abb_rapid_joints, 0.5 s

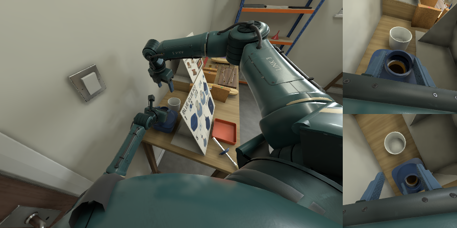R joints 105 30 -113 76 -93 84 -73, 587 -250 1088, 16 -30 -94, -89 -46 0, 70. L joints 31 -14 -44 72 15 -42 -3, 539 -212 979, 58 -67 -47, -76 -65 -1, 57. Torso joints 500. Base. Head -27 46. Camera 101 -37 1429, 62 -32 -72, -45 -89 0
T_ROB_R: MoveAbsJ [104.8,30.1,-113.1,75.9,-93.0,83.8,-72.7], vmax, fine, tool0;
T_ROB_R: g_MoveTo 70.0;
T_ROB_L: MoveAbsJ [31.0,-13.6,-44.3,72.2,14.9,-41.5,-2.8], vmax, fine, tool0;
T_ROB_L: g_MoveTo 57.2;
Set_torso [500.0];
Set_base [0.0,0.0,0.0];
Set_head [-27.0,46.0];

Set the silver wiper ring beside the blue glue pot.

T_ROB_R: MoveAbsJ [104.8,30.1,-113.1,75.9,-92.9,83.9,-72.7], vmax, fine, tool0;
T_ROB_L: MoveAbsJ [34.2,-13.0,-45.1,77.1,15.3,-47.8,0.9], vmax, fine, tool0;
T_ROB_L: g_MoveTo 47.3;
Set_base [-0.1,0.0,0.0];
Set_head [-26.9,45.9];
